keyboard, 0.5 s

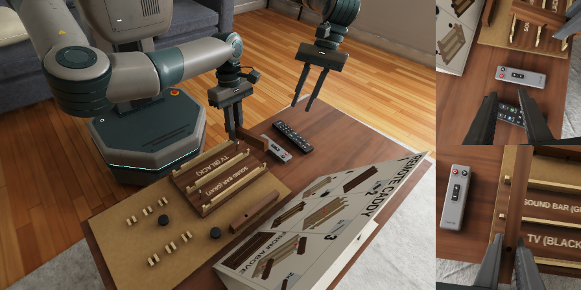R 74 504 519, 18 96 -22, -78 0 -63, 18. L 269 422 572, -22 91 -36, -85 1 52, 32. Camera 1014, 3 73 68, 100 -3 0

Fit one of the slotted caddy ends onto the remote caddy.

R> d3 f6 s1 i8 j7 x18
